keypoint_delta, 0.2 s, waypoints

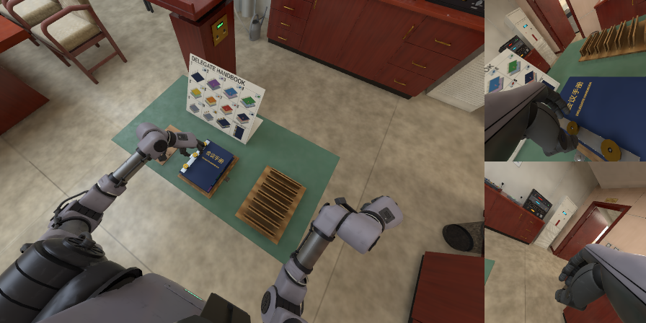R 441 584 82, 37 91 17, 83 -41 37, 15, tips 15 31 125, 22 61 125, 5 62 125, -12 62 121, -31 63 110. L -225 708 340, 0 100 0, -94 0 -34, 39, tips 15 -20 125, 23 -74 126, 5 -74 125, -11 -41 66, -27 -38 60. Base. Camera 807, 0 92 39, 100 0 0

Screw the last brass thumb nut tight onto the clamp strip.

R500500500t500500500i500500500m500501500r500499500l500500500 L494484501491501489513499516t500509500i501491500m500491501r500500500l500500500 B500500500
